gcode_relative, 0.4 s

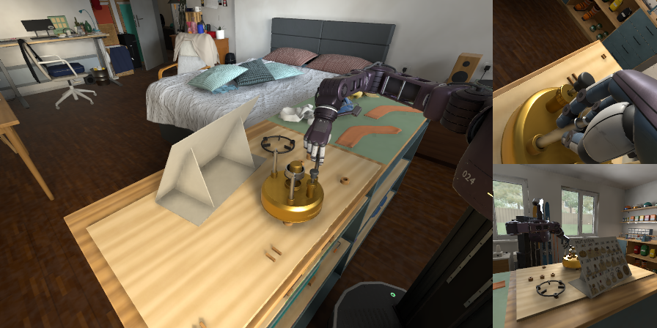R 407 -202 174, 0 1 -100, 50 86 1, 0, tips 11 36 102, 23 47 105, 4 39 102, -8 36 47, -18 35 43. Base. Camera 627 379 573, -1 -82 -58, -100 2 -1

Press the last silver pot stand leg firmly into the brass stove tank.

G91 G1 X0.7 Y0.7 Z3.9
M100 (thumb) -0.9 -4.2 3.8
M100 (index) 1.0 3.4 2.5
M100 (middle) -0.3 2.4 1.3
M100 (little) -0.3 0.0 1.0
